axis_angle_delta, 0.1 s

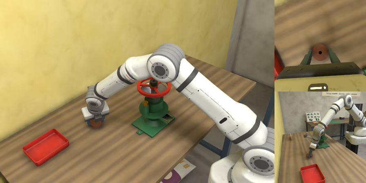R 411 -600 846, -2 -38 -93, -100 6 0, 55. Base. Camera 644 321 1709, -35 -72 -60, -88 46 -3

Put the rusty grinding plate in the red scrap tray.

position: 1.0 0.2 2.6; rotation: -0.21 0.37 0.90 0.5; gripper: 4.5
base: 0.0 0.0 0.0
